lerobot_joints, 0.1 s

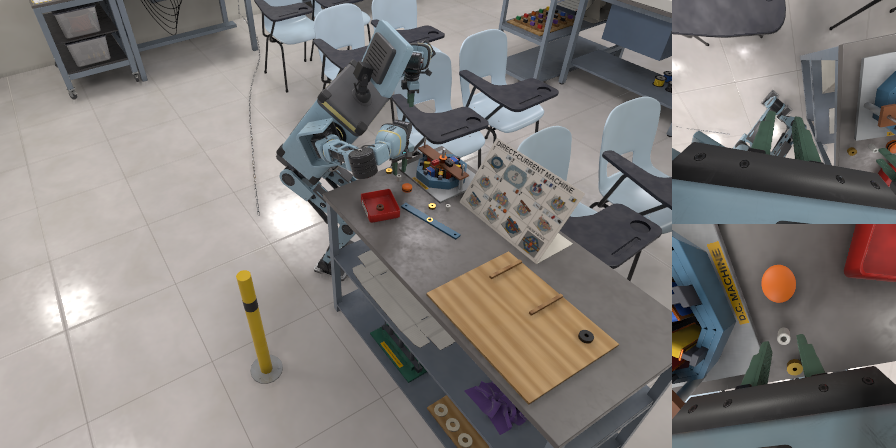R joints 148 40 -98 130 -74 84 122, 388 -139 54, 0 -1 -100, -56 -83 0, 36. L joints 156 56 -76 135 130 -103 119, 310 217 184, 0 0 -100, 53 -85 1, 25. Torso joints 253. Base. Camera 956 -1867 1395, -34 66 -67, 91 42 -4
{"right_j1.pos": 147.9, "right_j2.pos": 39.9, "right_j3.pos": -98.3, "right_j4.pos": 129.6, "right_j5.pos": -73.7, "right_j6.pos": 84.4, "right_j7.pos": 121.5, "right_grip.pos": 33, "left_j1.pos": 156.3, "left_j2.pos": 55.8, "left_j3.pos": -75.6, "left_j4.pos": 135.2, "left_j5.pos": 130.5, "left_j6.pos": -103.3, "left_j7.pos": 119.0, "left_grip.pos": 22, "t1.pos": 252.7, "forward.pos": 0.0, "left.pos": 0.0, "turn_left.pos": 0.0}

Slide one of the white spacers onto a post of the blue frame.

{"right_j1.pos": 147.4, "right_j2.pos": 39.8, "right_j3.pos": -98.7, "right_j4.pos": 129.7, "right_j5.pos": -74.3, "right_j6.pos": 84.1, "right_j7.pos": 121.6, "right_grip.pos": 33, "left_j1.pos": 156.3, "left_j2.pos": 55.8, "left_j3.pos": -75.5, "left_j4.pos": 135.2, "left_j5.pos": 130.5, "left_j6.pos": -103.3, "left_j7.pos": 119.0, "left_grip.pos": 22, "t1.pos": 252.7, "forward.pos": 0.0, "left.pos": 0.0, "turn_left.pos": 0.0}
